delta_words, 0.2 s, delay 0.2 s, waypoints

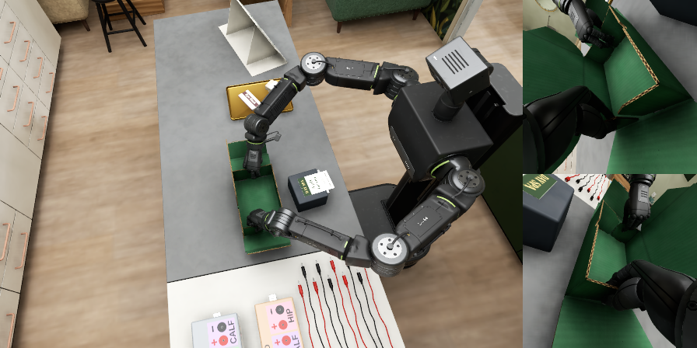R -66 1118 656, 1 100 5, -22 5 -98, 0, tips 11 35 104, 19 43 104, 6 49 106, -8 35 47, -18 34 42. L -65 1105 427, -28 94 -21, 52 -4 -85, 0, tips 9 -35 103, 14 -43 104, 5 -38 53, -9 -36 47, -18 -36 43. Base. Camera 1156, -4 86 50, 100 4 0

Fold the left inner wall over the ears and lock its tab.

R left 1 down 13 away 1 tipaway 1 tipright 2t503517493i499496498m499491495r500500500l500500502 L left 2 down 2 tipnear 1t510474487i505523486m500500500r501501501l500500500 B501501500
